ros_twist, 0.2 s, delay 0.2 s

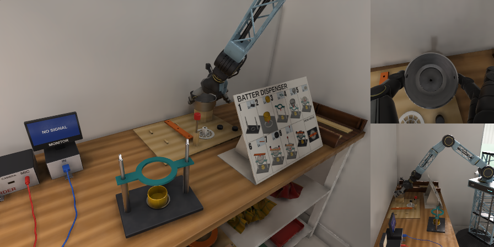R 741 -567 115, 42 -46 -78, -74 -67 -1, 113, tips 0 -72 176, 30 123 159, 0 64 178, -30 119 162. Camera 465 406 520, 32 -82 -47, -93 -37 2

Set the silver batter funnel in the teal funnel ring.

twist: {linear: {x: 0.001, y: 0.000, z: 0.033}, angular: {x: 0.00, y: 0.00, z: 0.00}}
gripper: {position: 0.097}
thumb: {thumb_x: 0.000, thumb_y: 0.014, thumb_z: 0.000}
index: {index_x: 0.000, index_y: -0.027, index_z: 0.018}
middle: {middle_x: 0.000, middle_y: -0.007, middle_z: -0.006}
ring: {ring_x: 0.000, ring_y: -0.025, ring_z: 0.016}
